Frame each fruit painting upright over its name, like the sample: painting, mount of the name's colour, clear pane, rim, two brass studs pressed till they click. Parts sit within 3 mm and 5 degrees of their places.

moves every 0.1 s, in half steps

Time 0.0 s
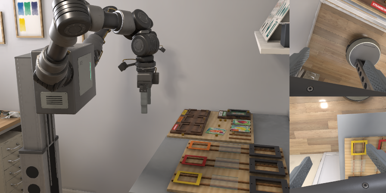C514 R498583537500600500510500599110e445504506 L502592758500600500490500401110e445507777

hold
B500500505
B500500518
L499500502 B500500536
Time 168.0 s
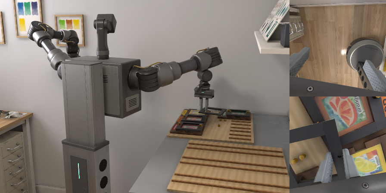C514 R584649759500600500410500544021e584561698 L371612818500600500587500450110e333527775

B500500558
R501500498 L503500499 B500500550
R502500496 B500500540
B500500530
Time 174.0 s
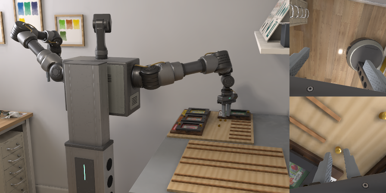C514 R617655744500600500416500445024e595565691 L349611805500600500594500466110e316527754

hold
hold
R501514503
R498526504
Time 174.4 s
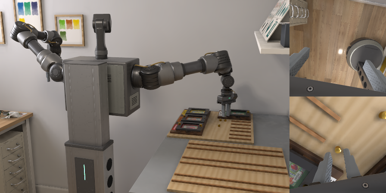C514 R617655745500600500416500445024e595565692 L349611805500600500594500466110e316527754

R499534502
R499532502e503528504
R500522500e503522499
Re501508498
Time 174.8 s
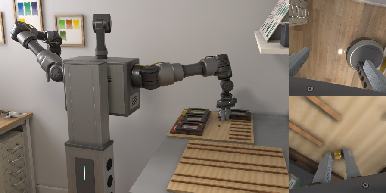C514 R617662745500600500416500446024e595570692 L349611805500600500594500466110e316527754

hold
hold
R500500500500500500476
hold
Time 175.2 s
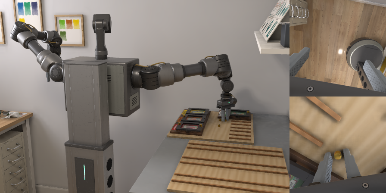C514 R617662745500600500416500446024e595570692 L348611805500600500594500466110e316527754

hold
hold
hold
hold
R497474501
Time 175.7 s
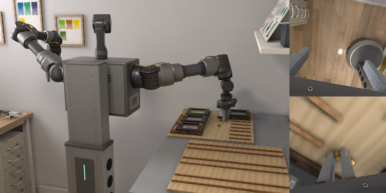C514 R617662745500600500416500446013e595570692 L349611805500600500594500466110e316527754

R494448506
R478436529
R458440555
R441462577
